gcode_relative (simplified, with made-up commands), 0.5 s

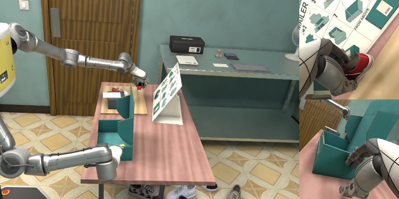R 621 -165 48, -3 56 -83, 30 80 53, 49, tips 13 18 134, 25 83 135, 6 84 135, -12 85 132. L 776 549 116, 7 36 -93, -98 18 0, 28, tips 15 -30 134, 25 -74 135, 6 -74 135, -11 -73 131. Base. Camera 666 -1244 922, 9 89 -45, 99 -6 8

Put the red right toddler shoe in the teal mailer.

T1 G91 G1 X-0.3 Y0.3 Z0.3 A0.0 B0.0 C0.0 S49.4
T2 G91 G1 X-31.9 Y-49.3 Z27.1 A0.0 B0.0 C-8.6 S13.2
T2 M100 (thumb) 0.0 -1.1 0.4
T2 M100 (index) -0.3 1.0 0.4
